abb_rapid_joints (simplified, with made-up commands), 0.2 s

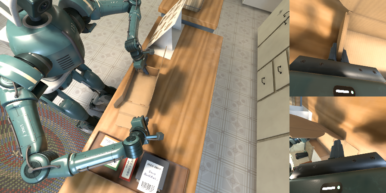R joints 71 47 -69 84 117 -66 -6, 536 -141 95, 6 75 -66, 55 -58 -60, 0. L joints 78 54 -93 128 47 -78 82, 444 190 23, 50 2 -87, 4 -100 0, 9. Torso joints 304. Base. Camera 543 -373 762, -7 46 -88, 95 31 9
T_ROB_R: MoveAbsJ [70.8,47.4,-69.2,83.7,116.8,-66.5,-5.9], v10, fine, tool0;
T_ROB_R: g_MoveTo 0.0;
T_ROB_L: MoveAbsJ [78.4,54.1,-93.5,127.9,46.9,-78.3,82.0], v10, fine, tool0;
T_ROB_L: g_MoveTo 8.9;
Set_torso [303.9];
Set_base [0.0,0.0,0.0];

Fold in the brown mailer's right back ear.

T_ROB_R: MoveAbsJ [70.9,46.9,-73.0,82.7,116.4,-63.0,11.5], v150, fine, tool0;
T_ROB_L: MoveAbsJ [78.2,54.1,-93.7,127.7,46.6,-78.0,82.0], v10, fine, tool0;
T_ROB_L: g_MoveTo 0.4;
Set_base [0.1,-0.1,0.0];
